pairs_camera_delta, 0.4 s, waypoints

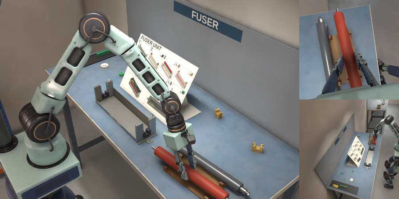R 143 262 1221, 26 89 38, -70 44 -56, 39. Base. Camera 1013, -2 -79 -61

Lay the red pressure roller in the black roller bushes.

position x=-30 y=-67 z=+0 rotation rx=-1.0 ry=-20.4 rz=-12.3 grip=-8 | base forward=+0 left=+1 turn_left=+0.0
